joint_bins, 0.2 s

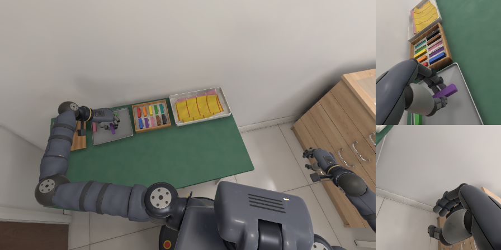R joints 86 91 -82 137 -115 54 -140, 442 -300 111, 17 4 -99, 95 25 17, 25, tips 15 27 125, 21 67 125, 4 67 125, -12 67 121, -28 69 109. L joints 78 105 -84 81 130 -75 -78, 337 605 66, 0 0 -100, -67 74 0, 9, tips 15 -35 125, 24 -59 125, 6 -59 126, -10 -43 56, -22 -42 51. Torso joints 529. Base. Camera 20 145 924, 46 11 -88, 30 -95 3

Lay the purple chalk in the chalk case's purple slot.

128 128 128 128 128 128 128 66 128 128 128 128 128 128 128 128 128 128 128 128 128 128 128 127 120 133 139 123 133 139 0 128 128 128 128 128 128 128 128 128 128 128 128 128 128 128 128 128 128 128
